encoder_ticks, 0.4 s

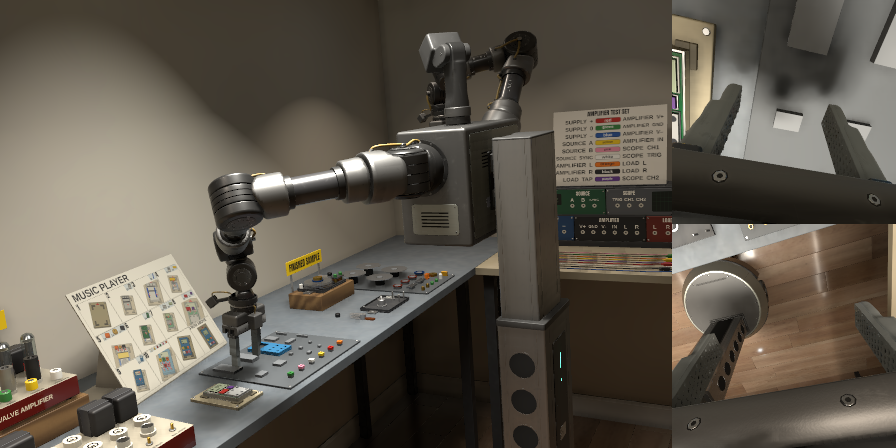R joints 9 135 5 129 -69 43 136, 305 -465 436, 0 0 -100, 0 -100 0, 110. L joints 90 55 -120 105 -58 -11 -41, 464 409 52, 7 0 -100, 3 -100 0, 67. Torso joints 792. Base. Camera -643 1602 623, 55 -82 -16, -83 -55 -9
2149,3583,2106,3512,1267,2535,3590,110,3067,2678,680,3241,1391,1924,1580,67,792,0,0,2048

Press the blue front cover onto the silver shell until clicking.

2150,3584,2105,3510,1266,2537,3588,110,3048,2474,725,3163,1343,1969,1719,67,791,0,0,2048
